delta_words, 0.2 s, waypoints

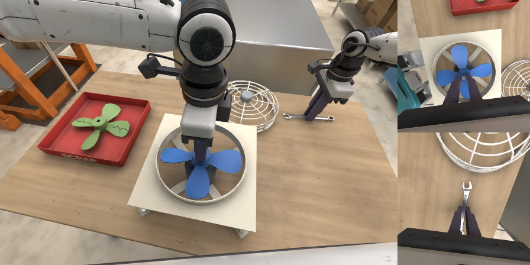R 389 478 433, 0 100 0, 11 0 99, 12. L 7 354 216, 0 100 0, 15 0 99, 21. Base. Head -4 53. Camera 491, 0 80 60, 100 0 0

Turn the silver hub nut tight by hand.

R right 0 close 12 L right 0 ccw 29 B500500500 E500500
